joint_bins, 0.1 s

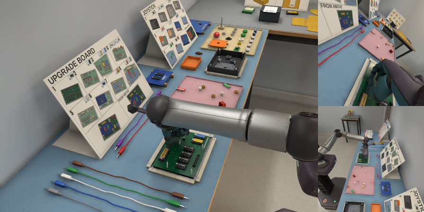R joints -67 69 -77 77 30 81 91, 546 150 19, -1 0 -100, -3 -100 0, 0, tips 17 40 106, 20 51 108, 6 44 70, -10 40 63, -21 39 56. Torso joints 596. Base. Camera 276 859 693, 33 -75 -57, -92 -39 -3

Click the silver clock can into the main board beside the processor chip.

127 128 128 128 128 128 129 0 128 129 128 129 127 127 128 128 128 128 128 128 128 128 128 128 128 128 128
